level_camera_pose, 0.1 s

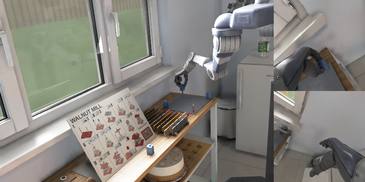R 580 284 1881, 0 100 0, -65 0 76, 96, tips 15 -12 123, 21 106 124, 4 106 125, -13 107 122, -28 104 102. L 257 623 1817, 0 100 1, 80 1 -60, 21, tips 15 -28 124, 24 -65 125, 6 -65 125, -10 -43 56, -22 -41 51. Base. Camera 706, -3 33 94, 99 10 0
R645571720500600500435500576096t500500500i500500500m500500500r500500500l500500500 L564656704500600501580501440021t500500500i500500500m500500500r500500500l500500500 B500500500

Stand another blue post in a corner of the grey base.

L564656704500600501580501440007t501487496i498506498m500506498r500501500l501501501
